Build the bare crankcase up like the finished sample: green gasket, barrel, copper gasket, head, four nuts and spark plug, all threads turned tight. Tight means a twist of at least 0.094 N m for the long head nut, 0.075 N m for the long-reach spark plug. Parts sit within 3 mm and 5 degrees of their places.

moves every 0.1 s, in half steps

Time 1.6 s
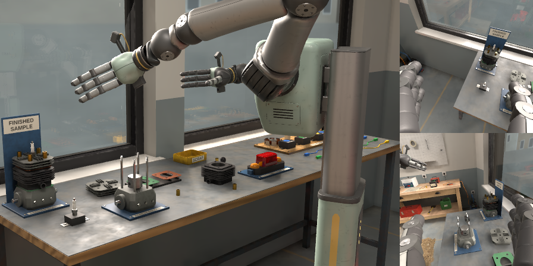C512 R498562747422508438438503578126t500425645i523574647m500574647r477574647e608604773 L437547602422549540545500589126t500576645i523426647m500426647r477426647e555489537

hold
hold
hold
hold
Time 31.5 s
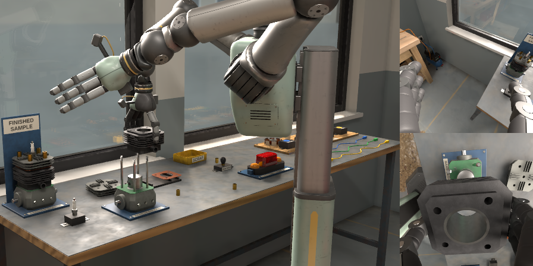C512 R455602698500600500430500571106t500438646i523562647m500562647r477562647e489499757 L429548570416549522525500597126t500576645i523426647m500426647r477426647e561489533

R481500479498500501500
R473504473
R473504473498498501500
R481502479
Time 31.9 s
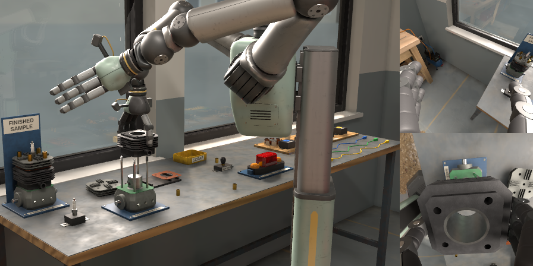C512 R449604694500600500429500571106t500438646i523562647m500562647r477562647e485501752 L429548570416549522525500597126t500576645i523426647m500426647r477426647e560489533

R490500488
hold
hold
hold
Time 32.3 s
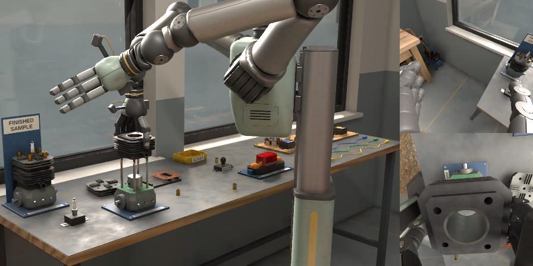C512 R448605692500600499429500571106t500438646i523562647m500562647r477562647e484502750 L429548570416549522525500597126t500576645i523426647m500426647r477426647e561489533

R502492499
hold
R502494499
R503496498499502498500
